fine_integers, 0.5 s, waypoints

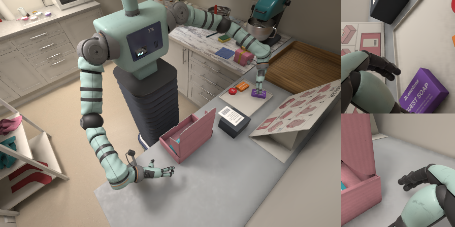R 478 -272 975, -28 62 -73, 90 44 3, 81, tips 13 -10 103, 18 89 104, 3 89 105. L 498 478 958, 27 14 -95, -49 87 0, 71, tips 12 2 105, 18 -80 106, 3 -81 105. Base. Camera 721 -366 1676, -50 35 -79, 65 76 -7
47824,-27161,97471,-12954,-20971,-5494,8060,1290,-1048,10311,1772,8942,10411,297,8904,10479,49752,47754,95791,-7120,27477,1050,7067,1242,246,10472,1785,-8047,10558,329,-8115,10530,0,0,0

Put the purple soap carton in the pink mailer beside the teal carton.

47799,-27171,97481,-12943,-20964,-5509,8060,1299,-994,10306,1761,8853,10406,303,8925,10476,51099,47848,91891,-7134,27443,1094,7025,1220,241,10475,1782,-8047,10559,331,-8138,10529,-7,0,0
